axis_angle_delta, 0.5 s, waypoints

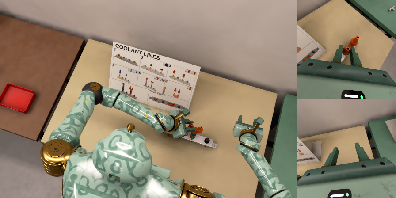R 475 -380 240, 77 2 -64, 3 -100 0, 53. L 397 -160 180, 36 -60 -72, -86 -51 0, 23. Base. Camera -109 -152 1663, 36 13 -93, 32 -95 -1

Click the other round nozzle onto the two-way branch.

right position: 0.0 0.2 0.1; rotation: -0.07 0.87 -0.49 0.4
left position: -0.1 0.2 0.2; rotation: -0.17 -0.22 0.96 0.5; gripper: 3.8
base: 0.0 0.0 0.0
